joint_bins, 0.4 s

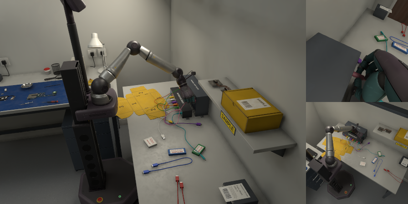R joints -34 59 -45 79 -4 40 108, 680 -42 955, 32 0 -95, 3 -100 1, 0, tips 16 37 104, 19 55 107, 6 45 63, -10 43 56, -22 42 51. Torso joints 726. Base. Camera 201 -1341 1819, 13 84 -53, 98 -17 -4

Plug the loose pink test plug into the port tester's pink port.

126 126 127 134 127 125 128 0 128 128 128 128 128 128 128 128 128 128 128 128 128 128 128 128 128 128 128
